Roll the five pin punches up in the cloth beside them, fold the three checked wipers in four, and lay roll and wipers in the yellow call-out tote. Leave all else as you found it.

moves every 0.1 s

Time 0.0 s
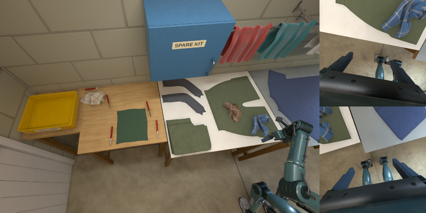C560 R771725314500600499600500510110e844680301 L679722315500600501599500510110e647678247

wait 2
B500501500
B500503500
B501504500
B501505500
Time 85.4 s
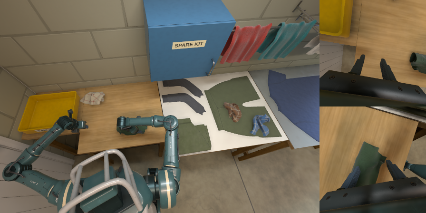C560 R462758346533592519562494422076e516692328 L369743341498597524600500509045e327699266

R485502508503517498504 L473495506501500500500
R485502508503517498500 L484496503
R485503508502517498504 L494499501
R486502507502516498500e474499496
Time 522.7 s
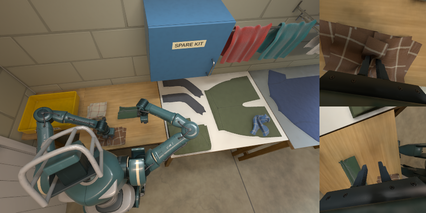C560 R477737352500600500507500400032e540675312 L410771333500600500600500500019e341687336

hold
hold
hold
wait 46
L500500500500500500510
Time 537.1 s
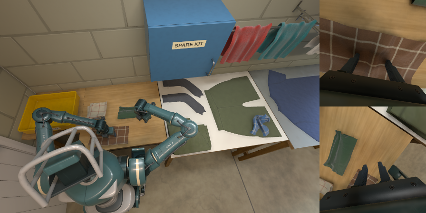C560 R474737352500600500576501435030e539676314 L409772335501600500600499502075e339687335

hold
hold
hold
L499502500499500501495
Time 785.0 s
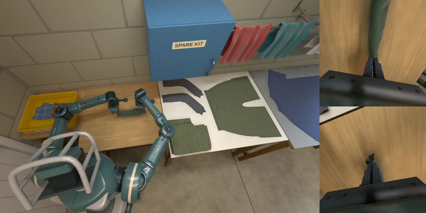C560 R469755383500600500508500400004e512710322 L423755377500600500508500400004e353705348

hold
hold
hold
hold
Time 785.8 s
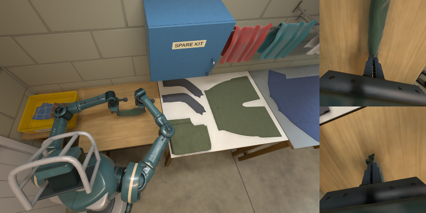C560 R469753383500600500508500400004e512710322 L423753376500600500508500400004e353704348

R500492500 L500493500
R500493500 L500493500
R500493499 L500493499
R501492499 L500493499
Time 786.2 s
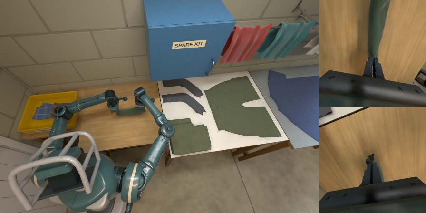C560 R469750383500600500508500400004e512709322 L423750376500600500508500400004e353703348

R501493500 L500493500
R500495500 L499495500
R500498500
hold
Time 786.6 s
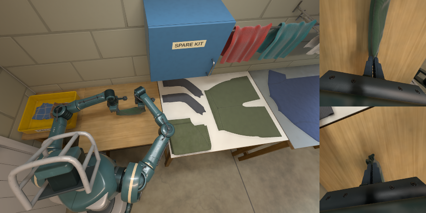C560 R469749383500600500508500400004e512708322 L423749376500600500508500400004e353702348

hold
hold
hold
hold
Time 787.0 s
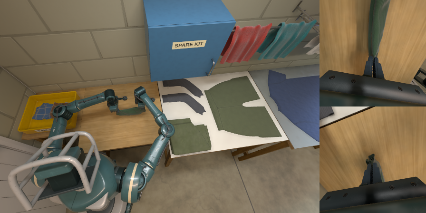C560 R469749383500600500508500400004e512708322 L423749376500600500508500400004e353702348

hold
R499498500 L499499501
R498498500500501500500 L498498502500501500500
R497497501501502500500 L497497504501502500500
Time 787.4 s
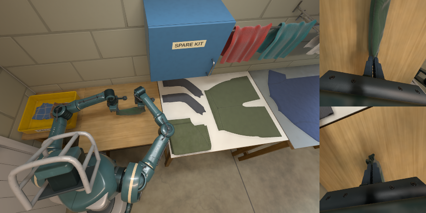C560 R469749383500600500507500400004e511708323 L423749377500600500507500400004e353702348

R496496502501502500500 L495496505501502500500
R494494503501503500500 L493495507501503500500
R492493503501504500500 L491494509501504500500
R491493503502504500500 L490493510502504501500
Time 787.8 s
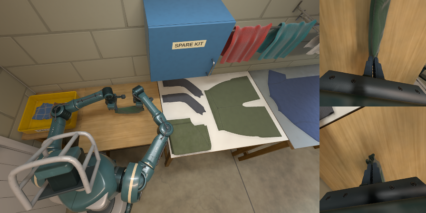C560 R466747385499600502502502400004e510707324 L419747381500600502502502400004e351701348

R491493504502505500500 L490493511502505501500
R490492504502505500500 L489492513502505500500
R488491505502506500500 L487491515502506500500e492492498
R487491505502506500500 L486491515502506500500
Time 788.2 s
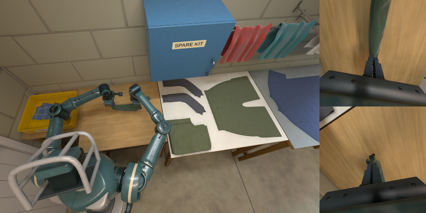C560 R461744387500600505493505400004e506705325 L414743387500600505493505400004e349699348

R487491505502506500500 L487491515502506500500
R486490506503507499500 L486491516503507500500
R485490506503507499500 L486490517503507500500
R484490506503507500500 L485490518503507499500
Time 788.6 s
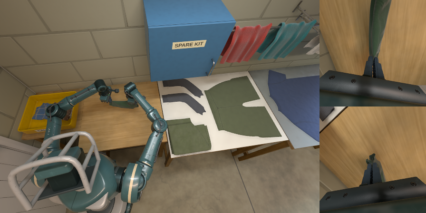C560 R454740389501600508484508402004e501703328 L408740394501600509484509402004e346697347

R485490506502508500500 L486491517502508499500
R485490506502508499500 L486491517502508500500
R484490506503507499500 L486490517503507500500
R484491506503507499500 L486490517503507499500
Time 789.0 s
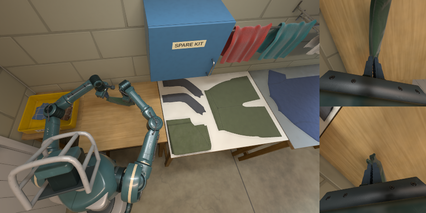C560 R448737392503599511474512404004e494700330 L403737401502599511474512404004e345696347

R484491505503507500500 L486490517503507499500
R484491505503507500500 L487491517503507499500
R485492506502507499500 L488492516503507499500
R486492505502506499500 L488493515502506499500
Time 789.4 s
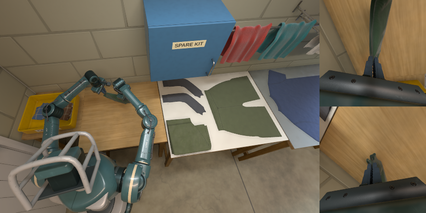C560 R441733395505599514463515408004e486697331 L396733410506599515463516408004e344694346

R486493505502506499500 L489494514502506500500
R487494505502506499500 L491494513502506500500
R488495504502505499500 L491494512502505499500
R490495503502504500500 L492495511502504499500
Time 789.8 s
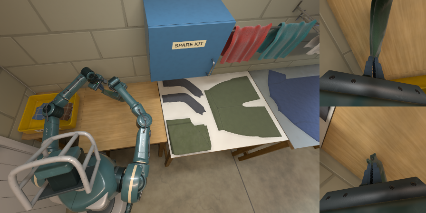C560 R435731397508598517456518412004e479694332 L392731415508598517456519412004e344693346

R491496503502504500500 L493496509502504499500
R492497503501504499500 L495497507501504500500
R494498502501503499500 L495498506501503500500
R496499501 L497499504
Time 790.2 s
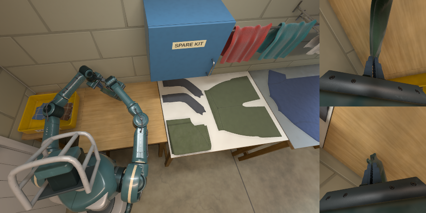C560 R432730399509598518452520415004e474693332 L390730419509598518452520415004e345693347

R498499501501501500500 L498499502501501500500
hold
hold
L500500500
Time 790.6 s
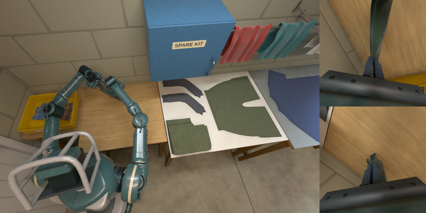C560 R432730399509598519452521415004e473693332 L389730419509598519452521415004e345693347

hold
L500499500
hold
hold
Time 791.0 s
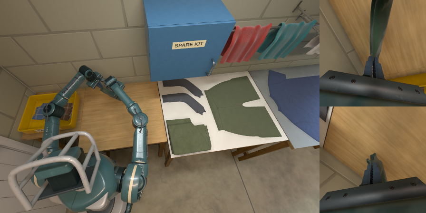C560 R432730399509598519452521415004e473693332 L389730419509598519452521415004e345693347

hold
hold
B500500502
B499502510
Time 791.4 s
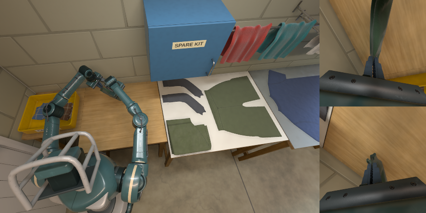C560 R431730399509598519452521415004e473693332 L389730419509598519452521415004e345693346

B497505522
B494509536
B492512548
B491514557
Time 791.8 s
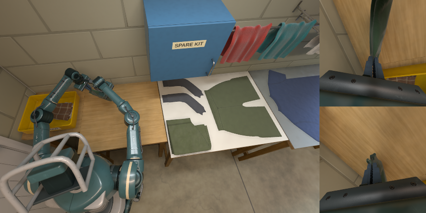C560 R409730397507598519463521410004e461693335 L364730412507598520463521410004e332693337

B489516564
B488517570
B488517574
B488517575
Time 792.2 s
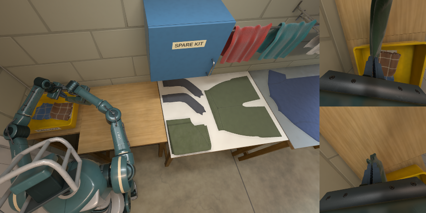C560 R369730388503598520483521404004e434693339 L322730393503598521483521404004e308693314

B488517574
B489517569
B490515562
B491513554
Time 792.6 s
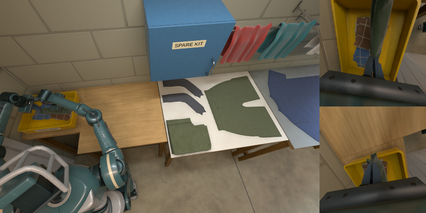C560 R334730372499598521503521402003e407693336 L288730367498598521503521402004e289693285

B493510545
B495508533
B497505520
B499502507
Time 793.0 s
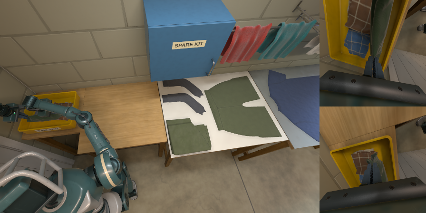C560 R321730362497598521511521403003e394693333 L275730354497598521511521403004e282693269

R501499500
hold
hold
hold
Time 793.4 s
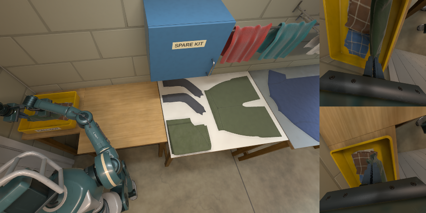C560 R321730363497598520511521403003e394693333 L275730354496598520511521403004e283693270

hold
hold
hold
hold
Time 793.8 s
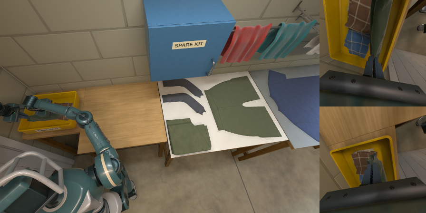C560 R321730363497598520511521403003e394693333 L275730354496598520511521403004e283693270

hold
hold
hold
hold
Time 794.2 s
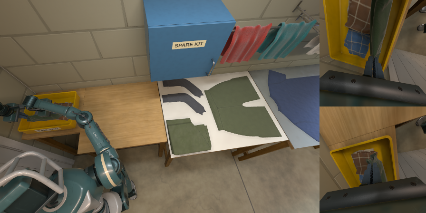C560 R321730363497598520511521403003e394693333 L275730354496598520511521403004e282693269

R500501499500500500500 L500501500
R501502499 L501502500500501500500
R501504498500501500500 L501504499
R502505497499502500500 L501505499499501500500
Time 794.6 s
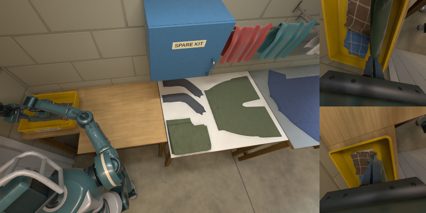C560 R321732362497598520510520403003e394694334 L275732354497598520510521403004e282694269

R502507496499502500500 L500507499499502500500
R502508496499502500500 L501509499499502500500
R502510495499502499500 L501511499499502500500
R502512494499502499500 L501512499499502500500
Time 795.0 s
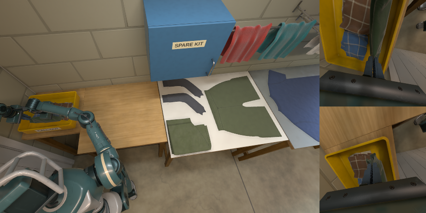C560 R322735360498598519507519402003e395696334 L276736354497598519507519402004e282696269

R502514495499502500500 L501513499499502500500
R502514496499502500500 L501514498499502499500
R501514496499502500500 L501514499499502499500
R501514496499502500500 L501515499499501500500
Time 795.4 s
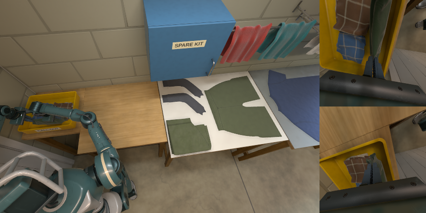C560 R322743358498599517503517402003e396700335 L276743353499599517504517402004e282699269

R501514498498501500500 L501515499499501500500
R501515499 L500514500499501500500
R501514499499500499500 L500514500498500500500
R501513499499500499500 L500514500
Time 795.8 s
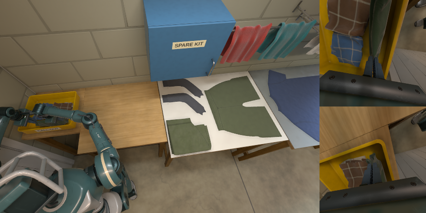C560 R323750358499599515503515401003e397704336 L276750353499599515503515401004e282702270

R500513499498500500500 L500513499499500500500
R500512500 L500512499499500500500
R500511500499500500500 L500511500499500500500
R501510500 L500510500
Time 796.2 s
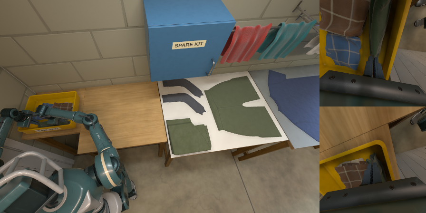C560 R323756358499599513502513401003e397707336 L276755353499599513502513401004e283705271

R500508500 L500508500499500500500
R500507500499500500500 L500506500
R500505499 L500504500
L500503499
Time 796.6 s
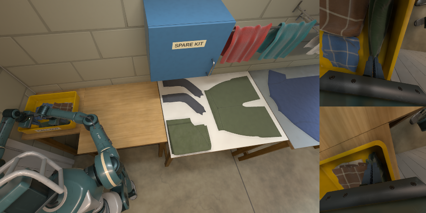C560 R323758358499599512502512401003e397709335 L276758353499599513502513401004e284707271

R500501500
hold
hold
hold
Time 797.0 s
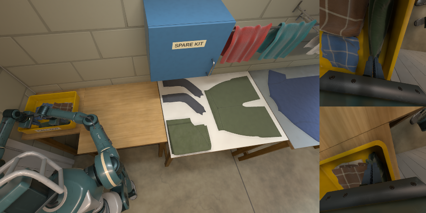C560 R323758358499599512502512401003e397709335 L276758353499599513502513401004e283707271

hold
hold
L500499500
L500498500
hold
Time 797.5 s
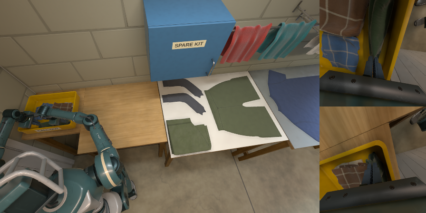C560 R323758358499599512502512401003e397709335 L276758353499599513502513401004e283707271

hold
hold
R500502500 L500502501
R500504501 L500504501
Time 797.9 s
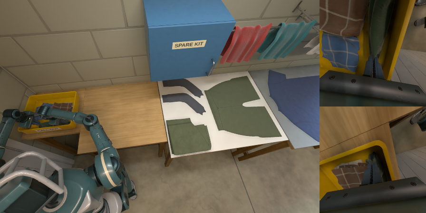C560 R323759358499599512502512401003e397709335 L276759353499599513502513401004e284707271

R500506501 L500505501
R500505501 L500505501
R500505501 L500506501
R500505501 L500506501
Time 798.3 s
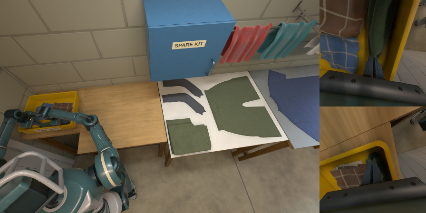C560 R323761358499599512502512401003e397710335 L276761354499599513502513401004e284708272

R500506501 L500506501
R500506501 L500505502
R500505501 L500505502
R499505501 L500505501
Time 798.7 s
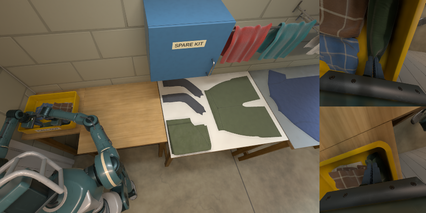C560 R323764359499599512502512401003e396711335 L276763354499599512502513401004e285709273

hold
hold
R500500500 L500500500
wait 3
L500501500
hold
hold
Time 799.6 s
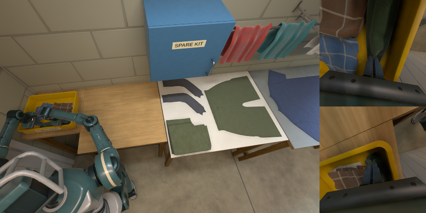C560 R323764359499599512502512401003e396711335 L276764354499599513502513401004e285710273

hold
hold
R500500500500500500510 L500501501500500499510
R500500500500500500505 L500501501500500499504
R500500501500500500509 L500500500
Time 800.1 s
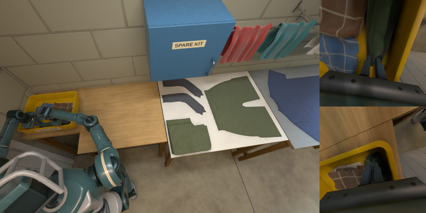C560 R323764359499599512502512401012e396711335 L276764355500599513502513401014e285710273

L500499500500500500497
R500500500
L500500500
hold
